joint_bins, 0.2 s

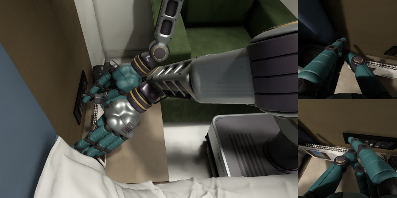R joints 22 76 9 91 -19 -36 67, 905 -145 168, 78 24 -58, 22 -97 -10, 0, tips 0 42 220, 37 14 249, 0 59 251, -37 12 249. L joints 12 87 26 86 31 -70 28, 912 80 209, 77 30 -56, 25 -95 -17, 0, tips 0 -26 228, 37 -14 249, 0 -50 253, -37 -13 248. Torso joints 18. Camera 708 462 893, -3 -65 -76, -100 5 -1

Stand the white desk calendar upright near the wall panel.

126 133 126 125 136 123 126 0 128 126 130 128 128 128 128 127 127 128 128 128 128 131 125 122 123 136 126 0 128 128 128 128 128 128 128 128 128 128 128 128 128
